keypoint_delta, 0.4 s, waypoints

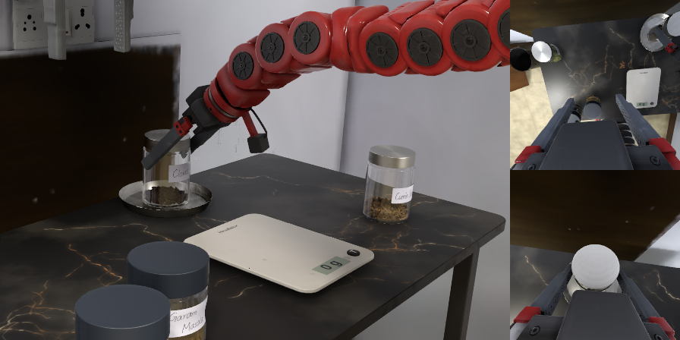R -116 354 1181, -58 71 40, 57 0 82, 80. L -172 133 850, 0 100 0, 61 0 79, 80. Camera 1180, 2 30 95, 100 -6 0

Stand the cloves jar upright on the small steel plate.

R546454470499499502499499501 L501500500499500501499499501
